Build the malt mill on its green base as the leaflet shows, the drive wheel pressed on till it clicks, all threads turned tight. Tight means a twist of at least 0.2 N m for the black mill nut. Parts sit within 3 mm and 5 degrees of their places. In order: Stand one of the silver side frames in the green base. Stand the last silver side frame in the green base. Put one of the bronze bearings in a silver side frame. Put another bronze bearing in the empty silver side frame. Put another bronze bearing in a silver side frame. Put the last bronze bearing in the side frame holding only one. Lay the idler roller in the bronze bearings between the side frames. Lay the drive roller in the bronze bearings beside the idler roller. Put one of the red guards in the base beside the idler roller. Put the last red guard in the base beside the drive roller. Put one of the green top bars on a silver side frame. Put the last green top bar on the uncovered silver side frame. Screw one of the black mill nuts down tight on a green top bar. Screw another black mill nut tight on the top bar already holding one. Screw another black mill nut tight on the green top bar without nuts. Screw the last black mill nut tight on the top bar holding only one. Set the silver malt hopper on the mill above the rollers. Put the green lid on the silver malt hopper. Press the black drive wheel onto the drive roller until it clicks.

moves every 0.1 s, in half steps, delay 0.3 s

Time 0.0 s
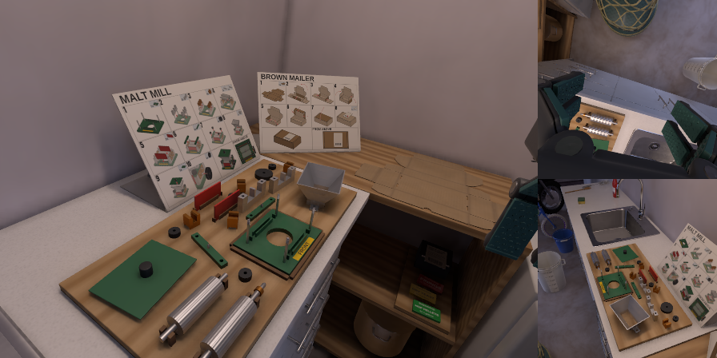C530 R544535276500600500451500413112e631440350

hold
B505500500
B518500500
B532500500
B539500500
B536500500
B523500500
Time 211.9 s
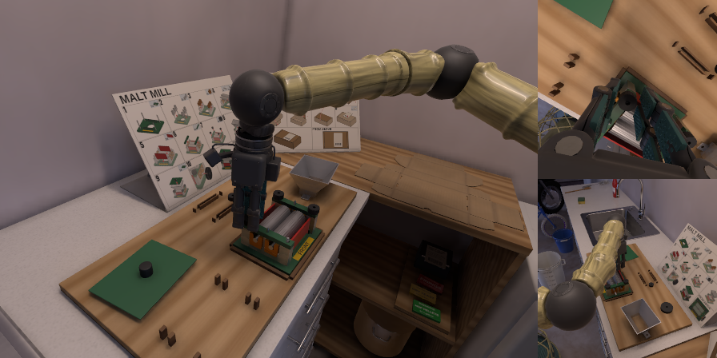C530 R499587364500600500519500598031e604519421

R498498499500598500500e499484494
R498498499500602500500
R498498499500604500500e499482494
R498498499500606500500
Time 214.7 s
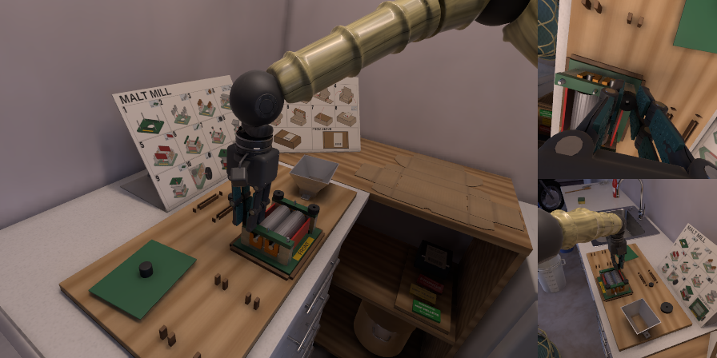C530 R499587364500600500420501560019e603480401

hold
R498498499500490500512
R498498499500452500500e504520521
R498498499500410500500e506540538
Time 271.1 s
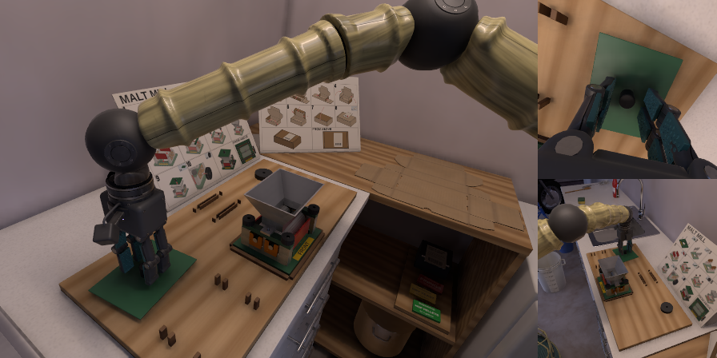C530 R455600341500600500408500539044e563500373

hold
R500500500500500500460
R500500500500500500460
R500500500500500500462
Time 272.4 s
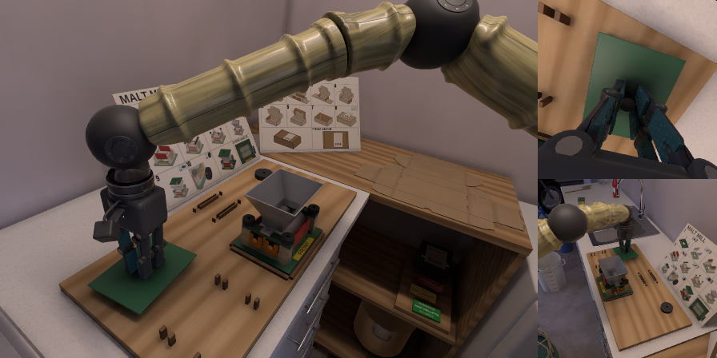C530 R455598341500600500408500540018e564499373

R559412526498504499500e563442529
R571422535498504499500e573444537
R583438540500504497500e582448544
R592452544501506498500e587454548
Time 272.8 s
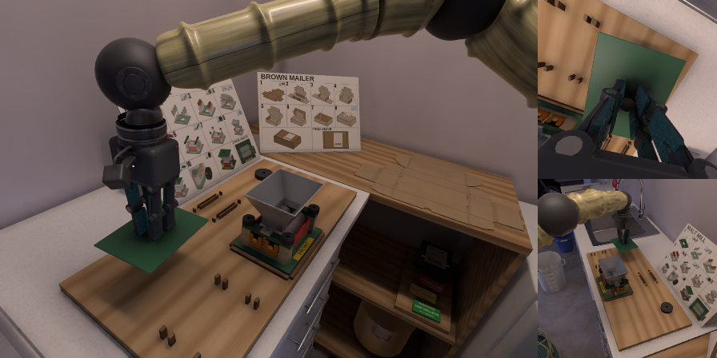C530 R462576344499600501409499540018e572488377

R595462544501506498500e590460547
R595466547498506499500e593466547
R597468548498506499500e594470546
R600472548500506497500e597476545
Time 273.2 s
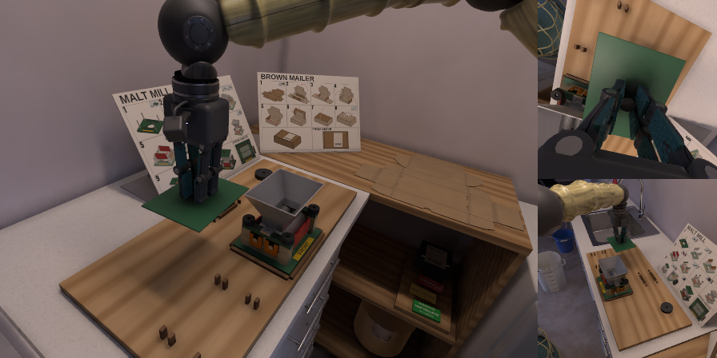C530 R480564353499600501410499544018e590476386

R598482546500506497500e595484541
R594496546e590492540
R580512537500504497500e574500535
R557530527e546506529
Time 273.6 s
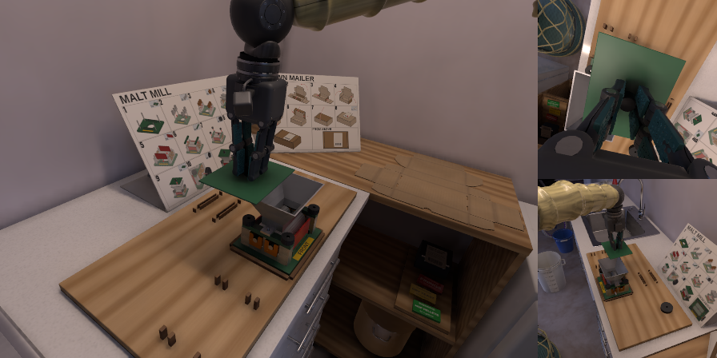C530 R501557363500600500412499548018e610469396

R532538515501502498500e521510519
R512532504
R502520501
R500508500
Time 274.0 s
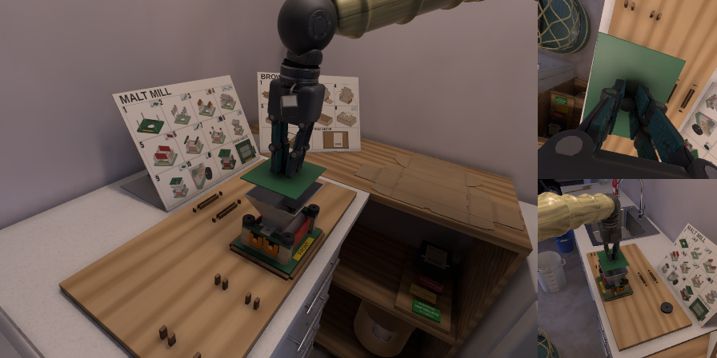C530 R515560371500600500413500550018e626469404

hold
hold
hold
R501508498
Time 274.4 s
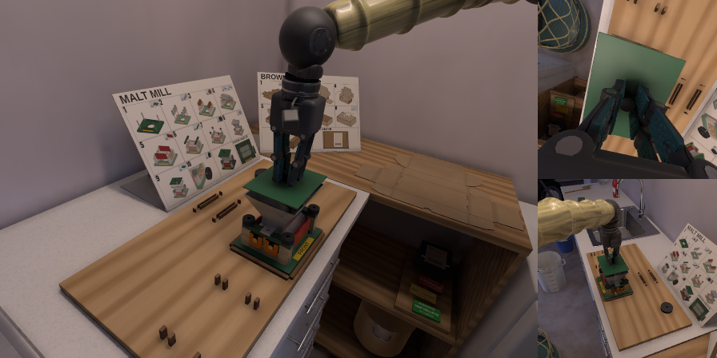C530 R516565371500600500413500550018e626470405

R501516498499500502500
R500518500
R500512500
R498508499
hold
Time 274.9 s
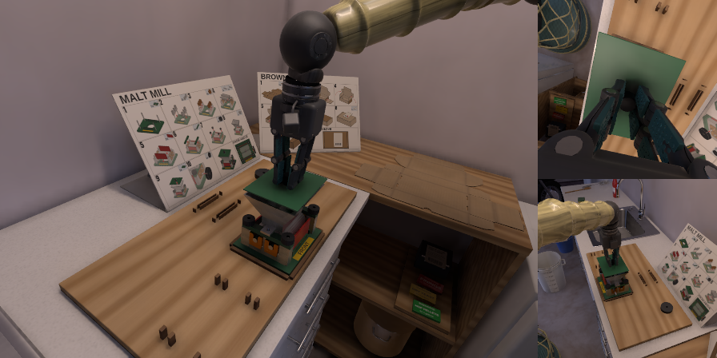C530 R517567371500600500413500550018e626471405

hold
R501500498
hold
hold
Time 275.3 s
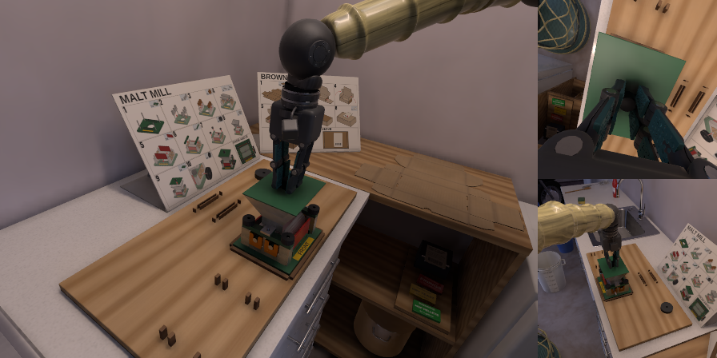C530 R516569371500600500413500550018e625471405

R500500500
hold
hold
R500502500
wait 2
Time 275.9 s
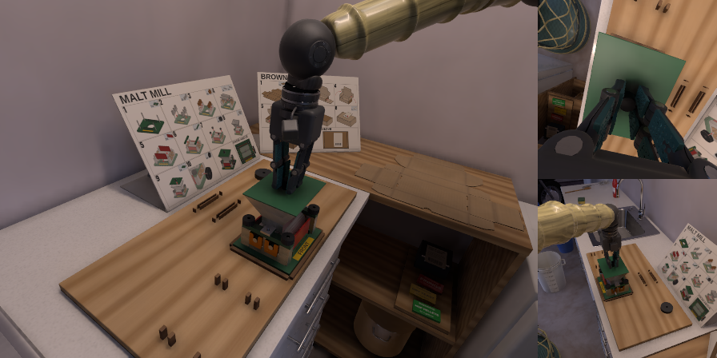C530 R516569371500600500413500550018e625471405

R499502502498500499540
R499502502498500499540
R500502500500500500540
R501500498500500500540
R501498498500500500517
hold
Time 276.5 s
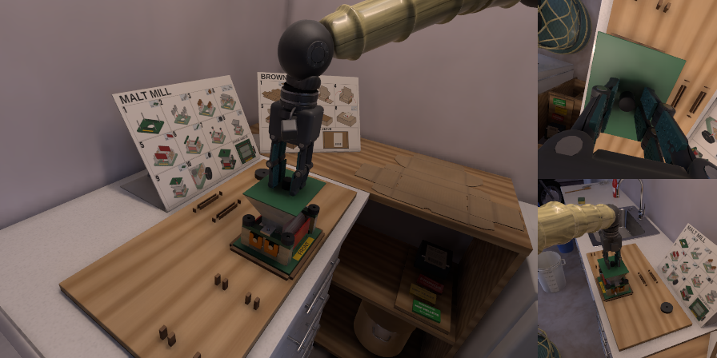C530 R516569372501600500413501550034e625471405

R500488500e505502504
R500468500e512496501
R496452515e514490498
R494444541503500500500e515490497
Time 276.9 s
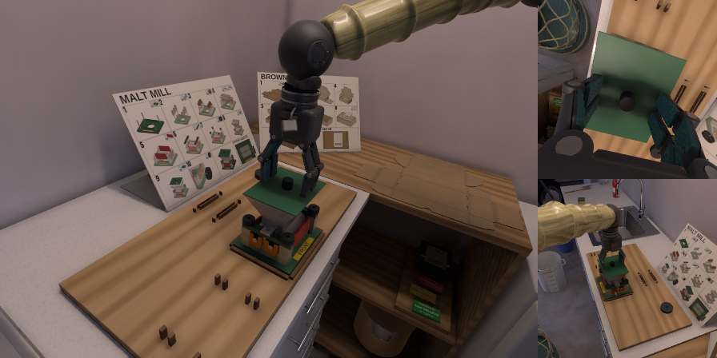C530 R517569372501600500413501550075e625471405

R489462570505500497500e509502505
R487498591507500495500e497516510
R484530602508500496500e488524516
R484542602508500496500e484528518
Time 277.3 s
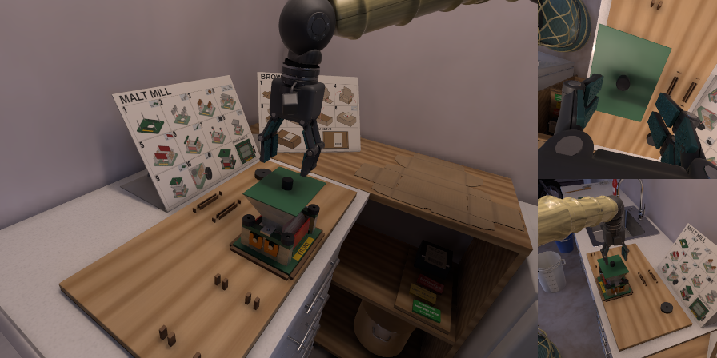C530 R515559378501600501413500550075e628470406

R486546596508500496500e480530515
R486548596508502496500e479532514
R486550596508502496500e476534514
R485550597510500497500e475534513
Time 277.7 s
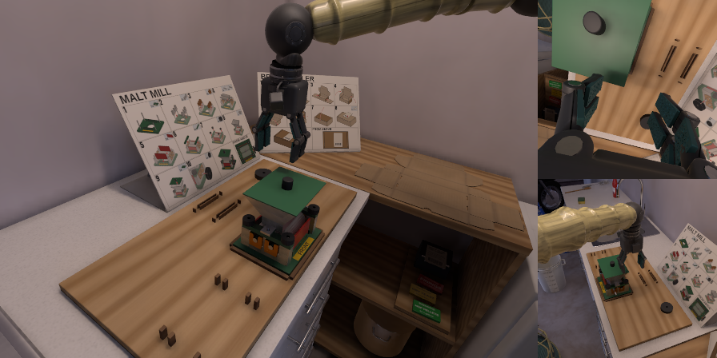C530 R512564399504600505413501550075e626475409

R487554594510500497500e472536513
R487556591508500496500e470538512
R486562586508500496500e467542513
R487568579508500496500e469544511
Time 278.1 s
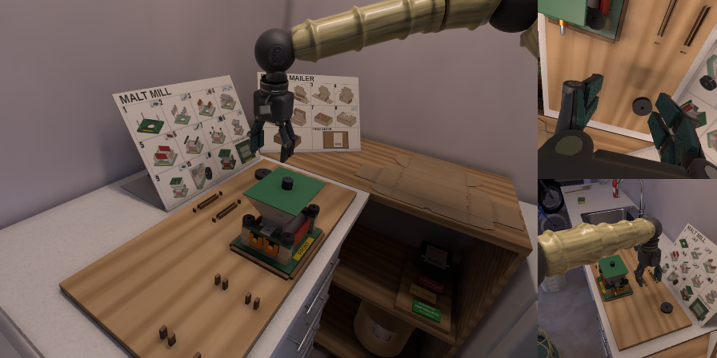C530 R509575420507599511414500551075e621482412

R490568561e473540509
R493560538504500501500e479532507
R498546519504500501500e485524506
R498530506
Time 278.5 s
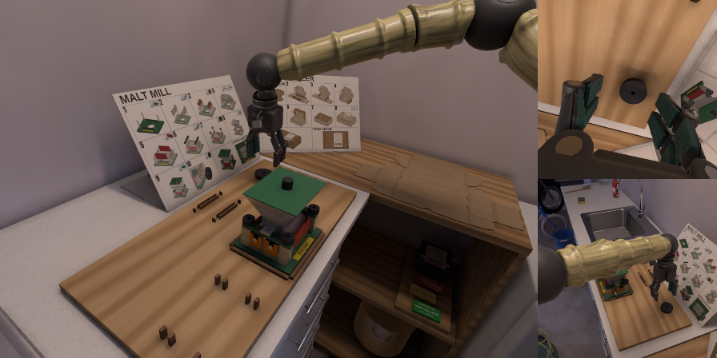C530 R506589437510598515414501551075e614491414

R499518502
R500508500
R498502499
R500500497
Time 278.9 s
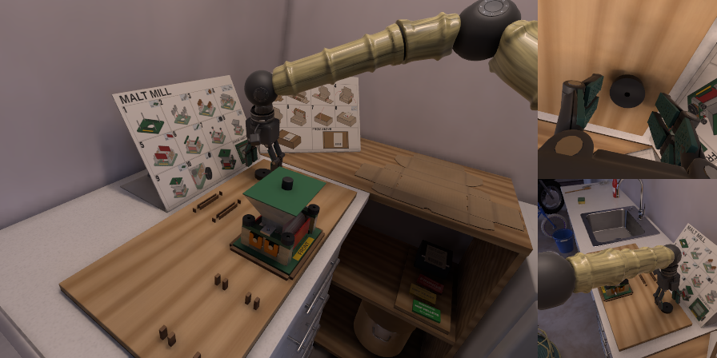C530 R505598441510598516414500551075e611497416

hold
hold
hold
hold
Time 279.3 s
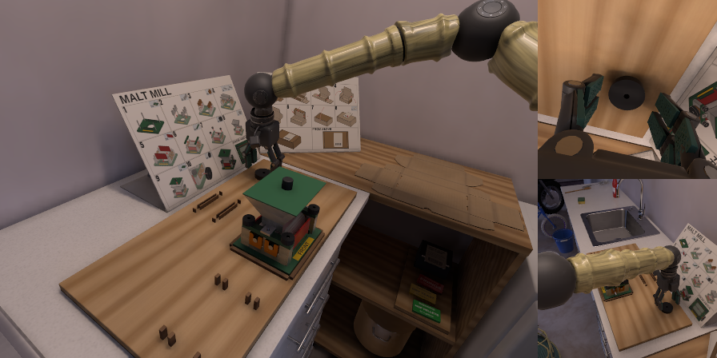C530 R505598441510598517414500551075e611497416

hold
R500498497
R500496497
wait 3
R502514501
R503524505
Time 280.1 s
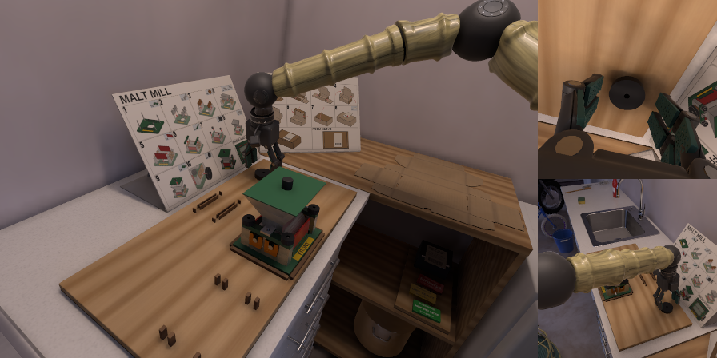C530 R505598441510598517414500551075e611497416

R503526505
R502516504
R502508501
R501502498
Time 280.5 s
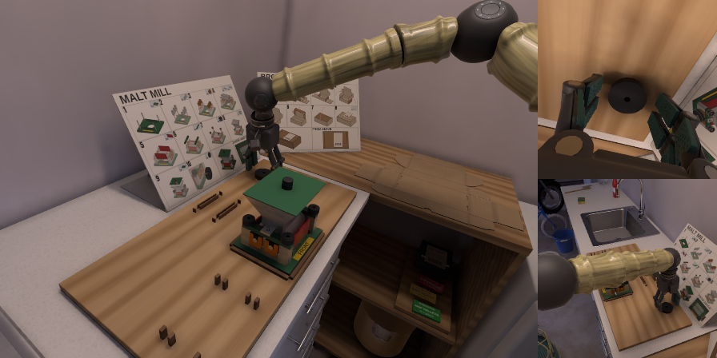C530 R506601442510598516414500551075e610498416

hold
hold
R500500500
hold
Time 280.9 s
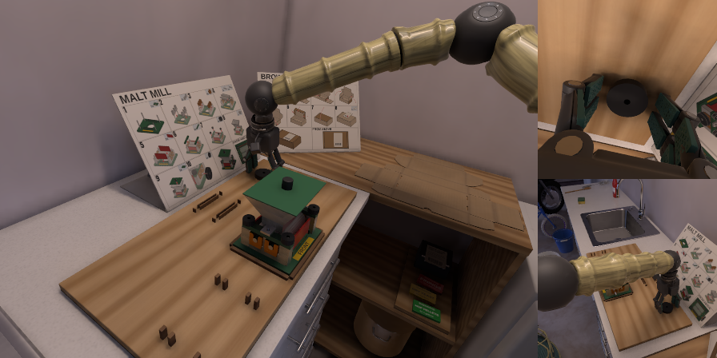C530 R506603442510598517414500551075e610499416

R498500499500500500460
R500498497500500500460
R501498498500500500460
R500498500500500500460
R501496498500500500490e502504504
R503482492496500502490e517500508
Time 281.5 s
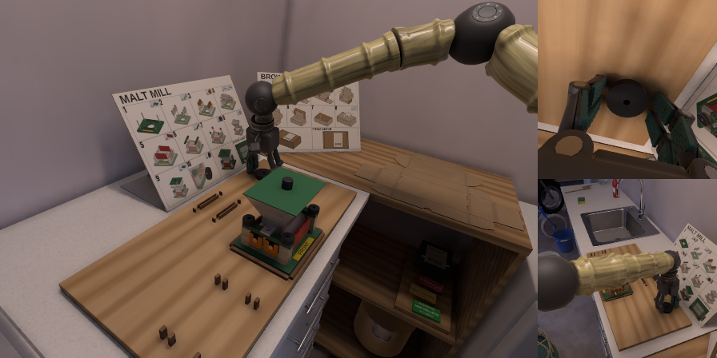C530 R506603442510598516414500551068e610499416

R510466485488500506490
R522466466472500516500
R536476447456500527500
R545488439447500532500e629550565
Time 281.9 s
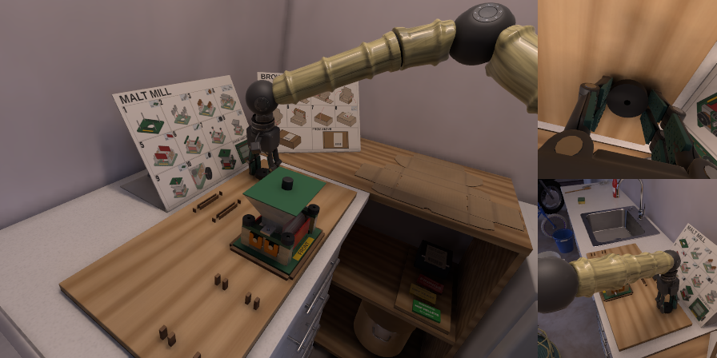C530 R506602442509598515414500551053e611499417

R545494439444500532500e629570563
R542498436443500534500e622580555
R541496435443500534500e617586546
R542494436444500532500e608590537
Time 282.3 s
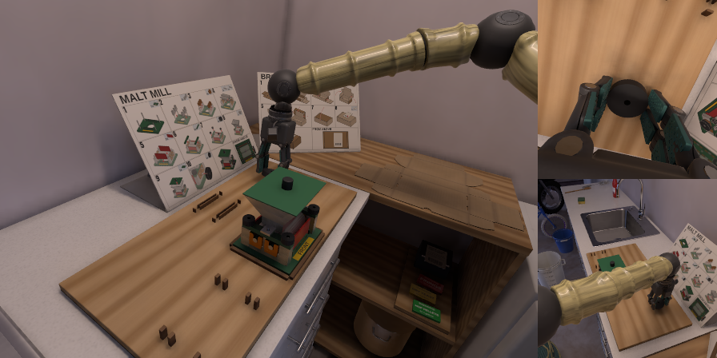C530 R512597434496600493414500551053e631503426

R545498436444500532500e600592528
R544498438443500534500e598596521
R544496438444500535500
R544498440446500534500
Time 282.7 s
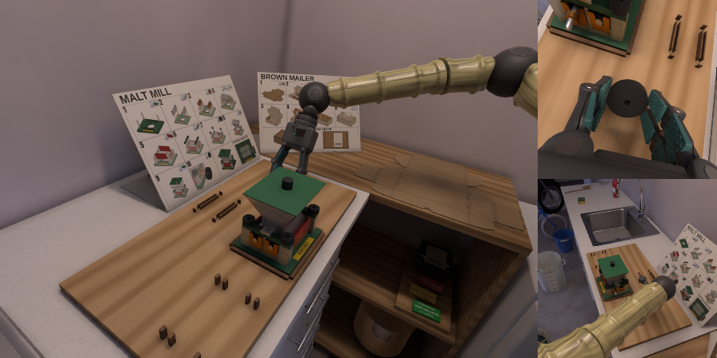C530 R522596419472583451414500551052e655519436

R540500445451500530500
R533504455457500525500
R524506466467500520500
R516508477479500514500
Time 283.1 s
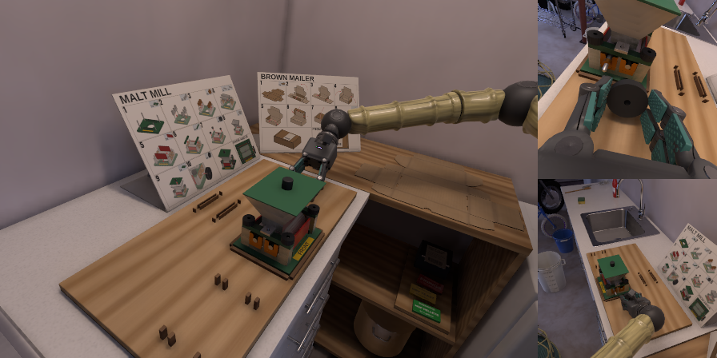C530 R531595406455549425414500551052e673538440

R510508485487500507500
R505508491
hold
hold
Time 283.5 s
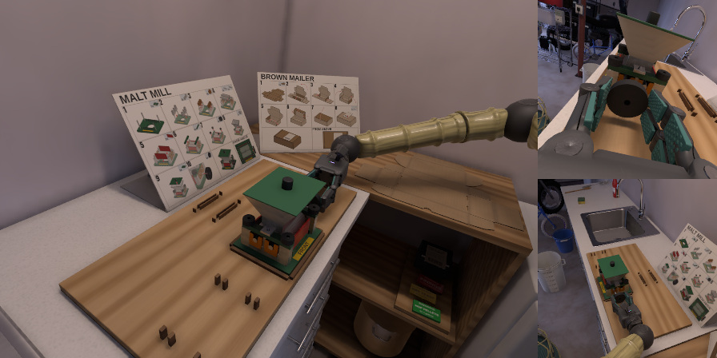C530 R537596399450523416414500551052e681547440

hold
R496498489
R492498481
R487498477
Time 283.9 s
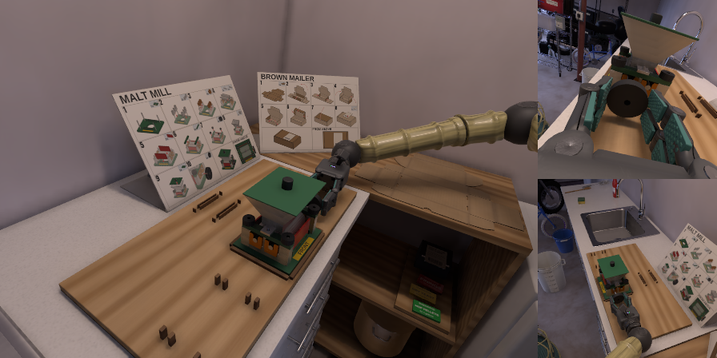C530 R538597398450520416414501551052e681548440

R487498475
R485498473e486506502
R486498476
R488500480
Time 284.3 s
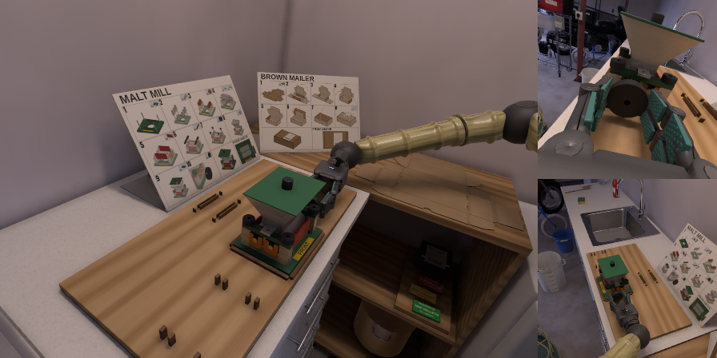C530 R536597395450520416414501551052e680548440

R491500483
R494500485
hold
R498500493
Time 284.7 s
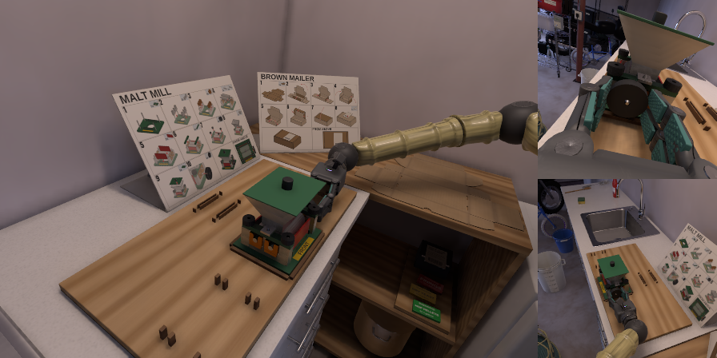C530 R533597391450520416414500551053e677548440

R500500497
R505500504
R507500508
R508500509
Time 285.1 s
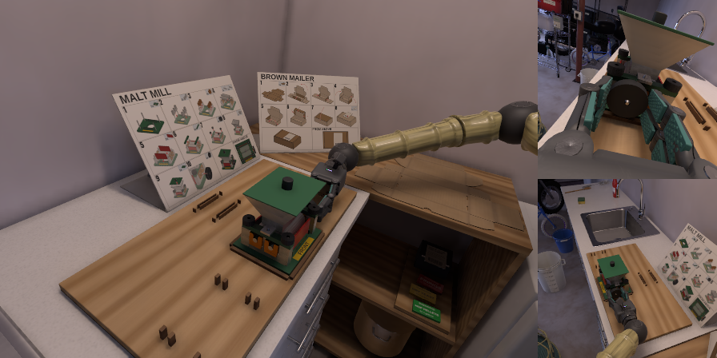C530 R534597391450520416414500552052e677548440

hold
hold
R503500505500500500500
R502500504
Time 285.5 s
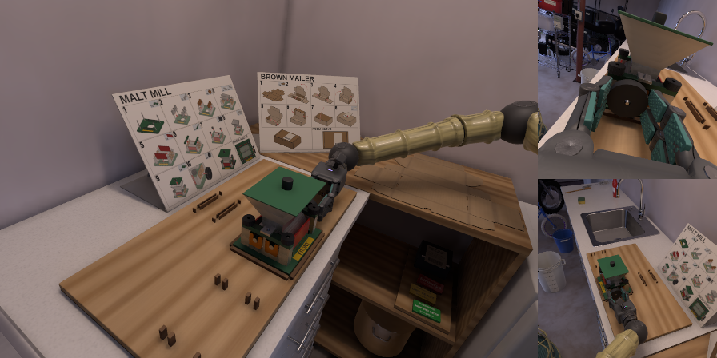C530 R534597391450520416414501551052e678548440

R501500498
R499500494
R499500494
hold
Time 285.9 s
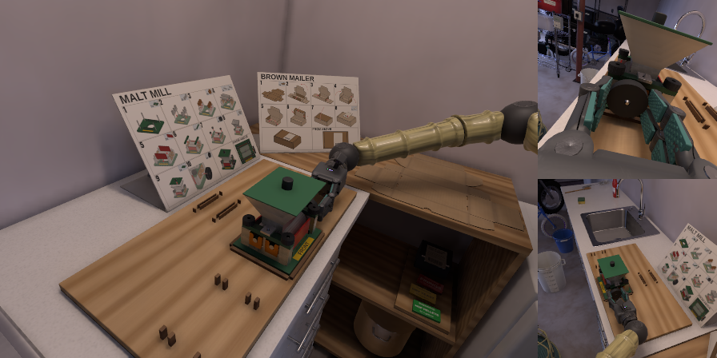C530 R534597392449519416414501552052e678548440

hold
R498500496500498500527
hold
hold
hold
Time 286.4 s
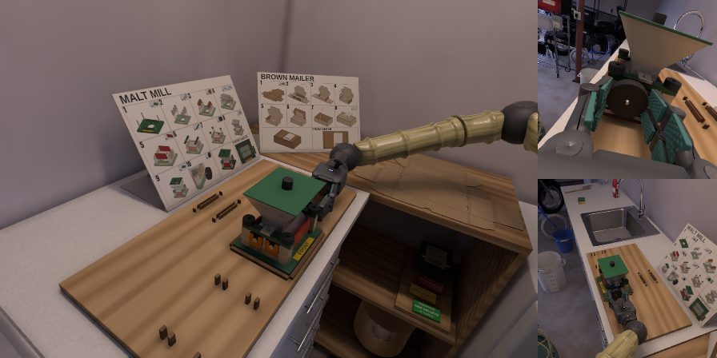C530 R534597391449519416415500552052e678548440

R507496508
R516492522
R523478536503500500500
R526460541505500497500
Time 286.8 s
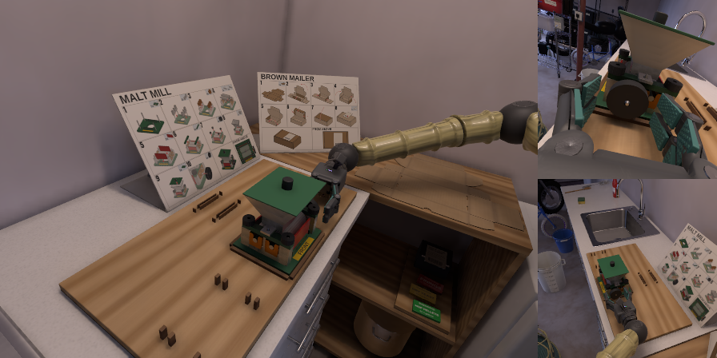C530 R534597391450519416414501551080e677548440

R523438536511500493500
R516422525515500491500e531472493
R509412512517500491500e522470494
R505416507517500488500e514468495
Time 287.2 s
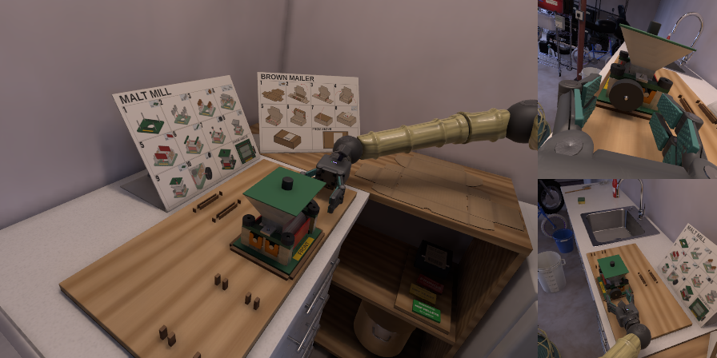C530 R538592398450521416414500551080e683546439

R502426504516500490500
R502444501511500493500
R502460501508500496500
R502474501505498497500
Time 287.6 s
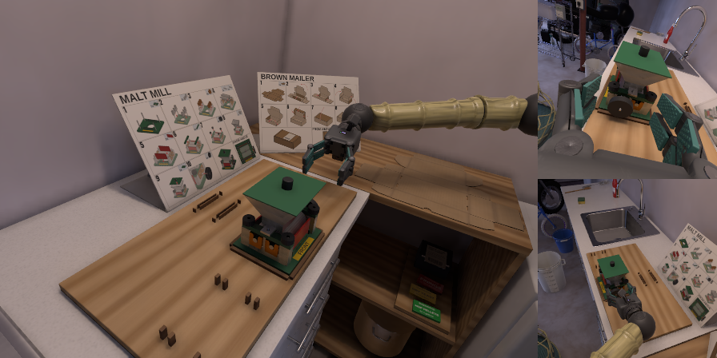C530 R541575402452534420414500552080e688540438

R500484500
R498492499501500498500
hold
hold
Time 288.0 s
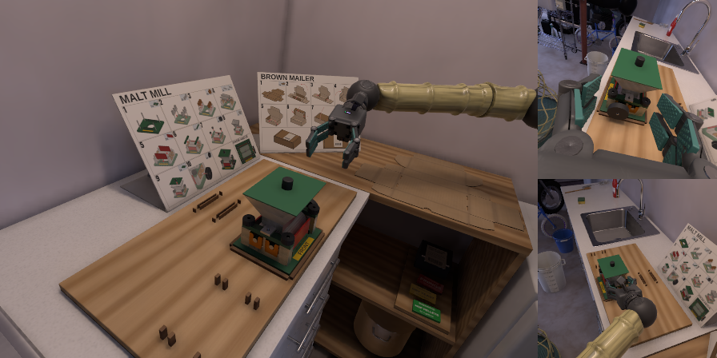C530 R541566403453542422414500552080e688535438

hold
hold
hold
hold
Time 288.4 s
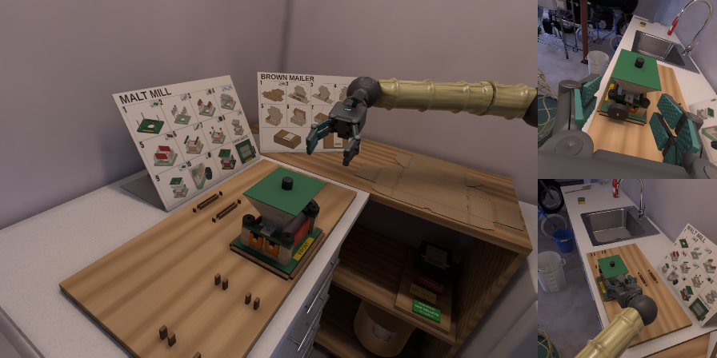C530 R541565403454543422414501552080e688535438

hold
hold
hold
hold
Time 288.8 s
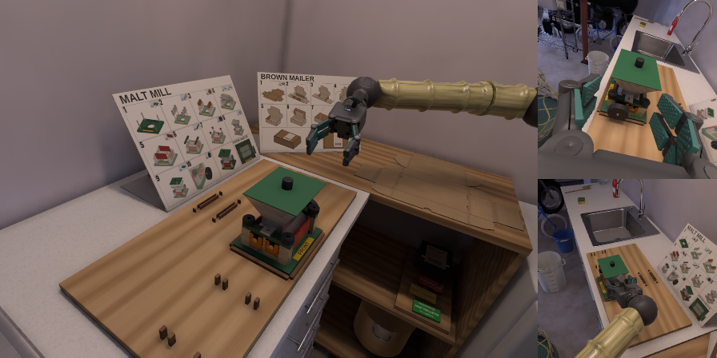C530 R541565403454543422414501552080e688535438

hold
hold
hold
hold
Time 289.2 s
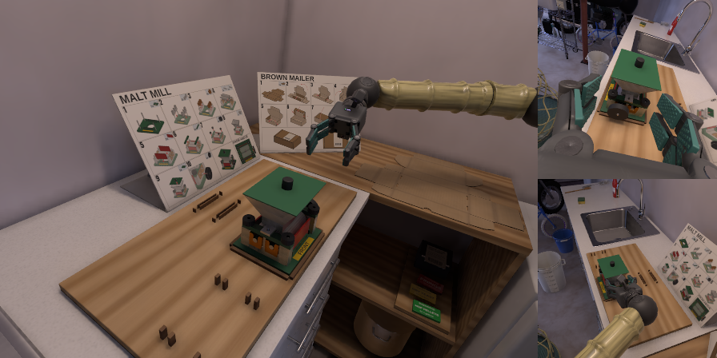C530 R541565403454543422414501552080e688535438

done
